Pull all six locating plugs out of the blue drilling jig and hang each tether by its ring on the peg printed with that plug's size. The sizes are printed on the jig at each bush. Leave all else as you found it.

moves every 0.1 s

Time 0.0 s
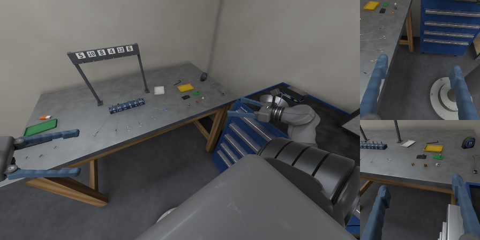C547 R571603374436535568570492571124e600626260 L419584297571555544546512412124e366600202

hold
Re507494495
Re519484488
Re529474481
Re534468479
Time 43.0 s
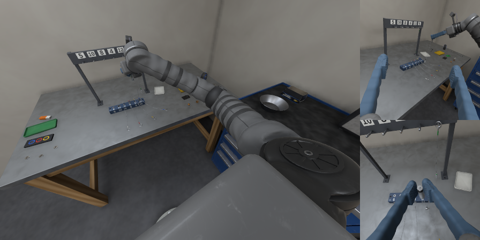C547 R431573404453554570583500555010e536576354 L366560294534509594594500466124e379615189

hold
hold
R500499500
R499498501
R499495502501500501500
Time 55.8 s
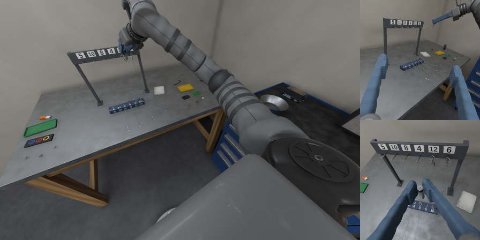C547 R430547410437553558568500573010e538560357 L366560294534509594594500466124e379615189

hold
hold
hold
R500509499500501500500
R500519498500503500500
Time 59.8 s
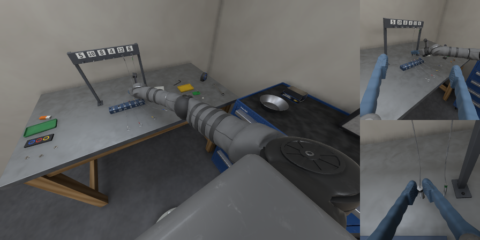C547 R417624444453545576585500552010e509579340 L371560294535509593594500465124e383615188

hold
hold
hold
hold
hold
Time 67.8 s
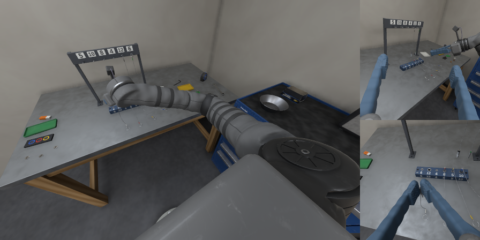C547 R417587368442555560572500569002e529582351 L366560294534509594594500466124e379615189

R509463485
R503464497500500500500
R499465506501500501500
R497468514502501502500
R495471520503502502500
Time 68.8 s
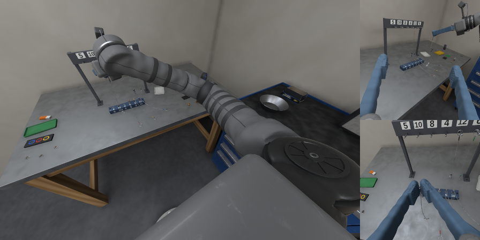C547 R416559379442548566575499567002e524568354 L366560294534509594594500466124e379615189

R490454545507503506500
R489453546507503506500
R489453546507504506500
R489452547508504506500
R489452547508504506500
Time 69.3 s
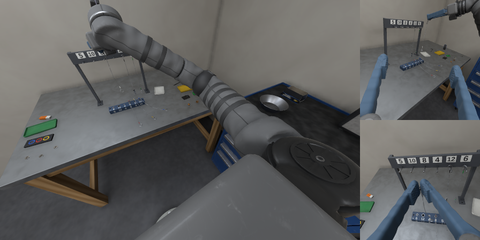C547 R411539399442537573578499563002e520558354 L366560294534509594594500466124e379615189

R489453546508503506500
R489454545507503506500
R490456543507503506500
R491459540507503506500
R492464536506503505500
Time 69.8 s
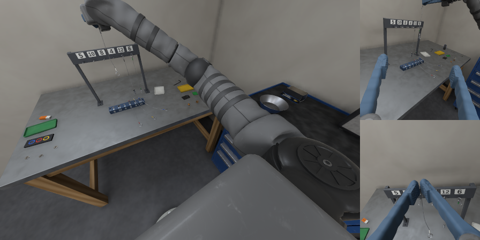C547 R413520416444526579581500558002e519547349 L371560294535509593594500465124e383615188

R493469531506503504500
R494474525505502503500
R495479520504502503500
R497485515
R497490510
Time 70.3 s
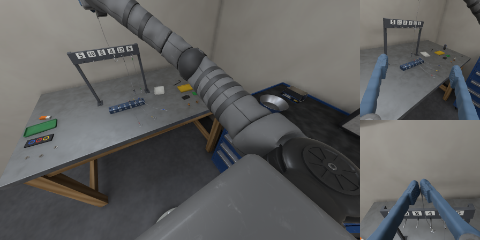C547 R404510428445518581583500556002e508539349 L366560294534509594594500466124e379615189

R499494506501500501500
R499497502
hold
hold
hold
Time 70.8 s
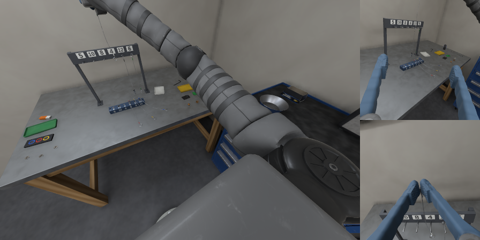C547 R404508429445517581583500556002e507538348 L366560294534509594594500466124e379615189

hold
hold
hold
hold
hold
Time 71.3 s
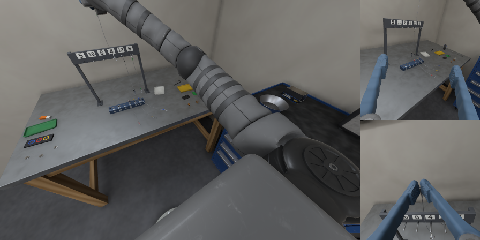C547 R404508429445517581583500556002e507538348 L366560294534509594594500466124e379615189

hold
hold
R498500503
R495500506501500500500
R490500512502499501500
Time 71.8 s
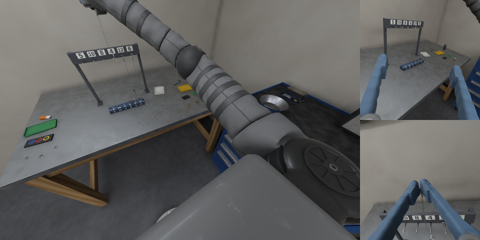C547 R403508430444517581583500556002e506538348 L366560295534509594594500466124e379615189

R486501518503499502500
R484502523504499503500
R483501524504499503500
R485501523504499503500
R489501521504499502500
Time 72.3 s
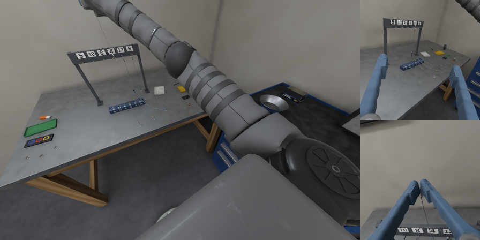C547 R397509439443512581582500558002e497533342 L366560295534509594594500466124e379615189

R494500515
R499500510
hold
R501500502
hold
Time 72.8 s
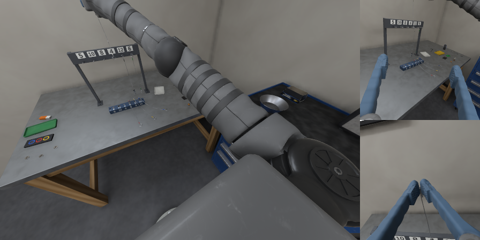C547 R395509443442509581581500558002e492530337 L366560294534509594594500466124e379615189

hold
hold
hold
hold
hold
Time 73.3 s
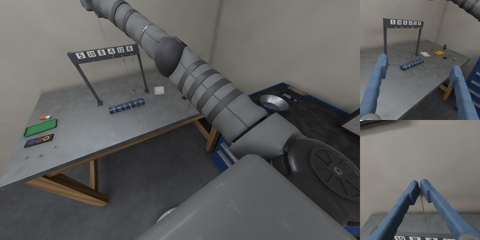C547 R395509443442509581581500558002e492530337 L366560294534509594594500466124e379615189

hold
hold
hold
hold
hold
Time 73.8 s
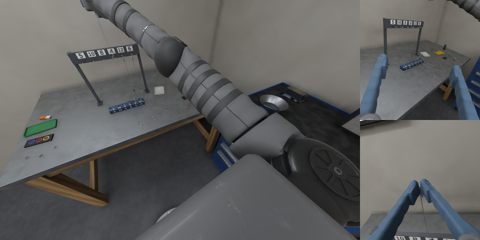C547 R395509443442509581581500558002e492530337 L366560294534509594594500466124e379615189

hold
hold
hold
hold
hold
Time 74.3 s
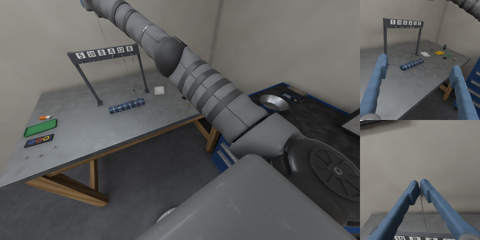C547 R395509443442509581581500558002e492530337 L366560294534509594594500466124e379615189

hold
hold
hold
hold
hold
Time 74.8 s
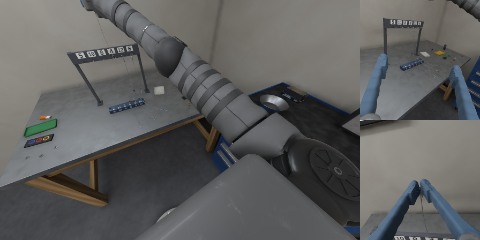C547 R395509443442509581581500558002e492530337 L366560294534509594594500466124e379615189

hold
R506503495496497498500
R512505489493494494500
R520508483489491491500
R524510478487488488500
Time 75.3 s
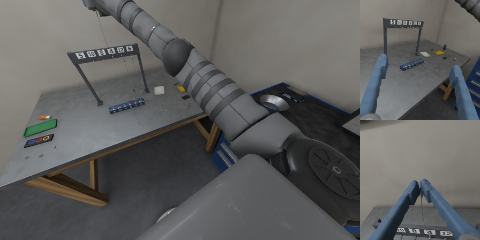C547 R399510440439517578579500562002e499532342 L366560294534509594594500466124e379615189

R526513473485487487500
R528516468485486486500
R529522462486486487500
R530529456488486487500
R529537453490489489500
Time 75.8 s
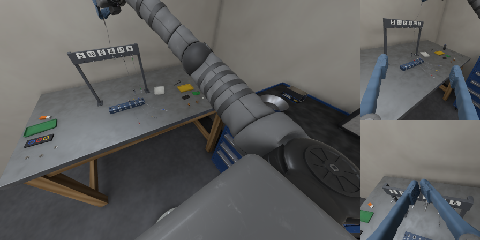C547 R417518426433542561567500574002e519537348 L371560294535509593593500464124e383615188

R526542452492493491500
R519547453494498494500
R514552456496502496500
R509557461497506497500
R507560466497508498500
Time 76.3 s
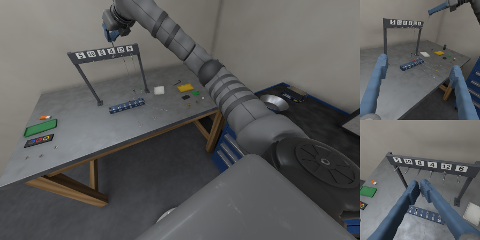C547 R418537408434551556564500577002e528552356 L366560294534509594594500466124e379615189

R504563473498509498500
R502565479498510499500
R501565485499510499500
R501561489500509500500
R501549492500507500500
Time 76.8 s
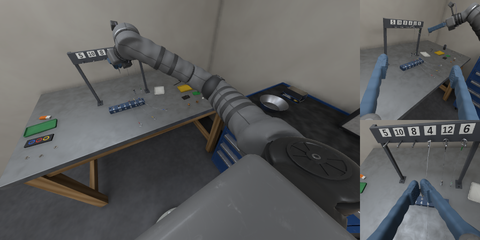C547 R426563398444553564575500566002e537566353 L371560294535509593593500464124e383615188

R500535495500505500500
R500520497
hold
hold
hold
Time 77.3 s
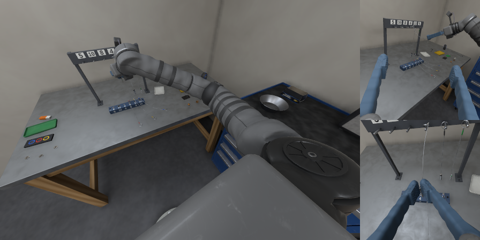C547 R420573398446553566577500564002e532571355 L366560294534509594594500466124e379615189

hold
hold
hold
hold
hold
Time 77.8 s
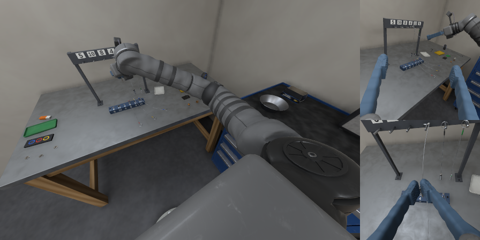C547 R420573398446553565577500564002e532571355 L366560294534509594594500466124e379615189

hold
hold
hold
hold
hold
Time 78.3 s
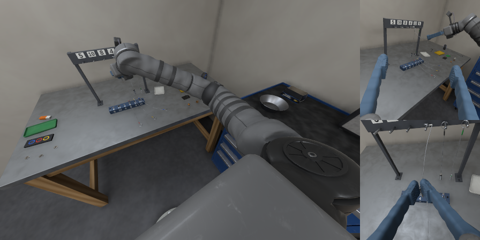C547 R420573398446553566577500564002e532571355 L366560294534509594594500466124e379615189

hold
hold
hold
hold
hold
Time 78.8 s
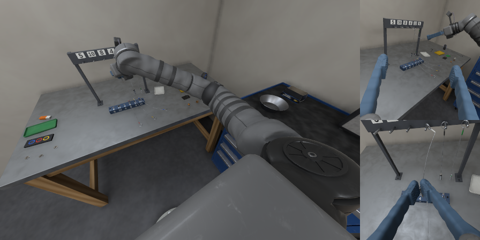C547 R420573398446553566577500564002e532571355 L366560294534509594594500466124e379615189

hold
hold
hold
hold
hold
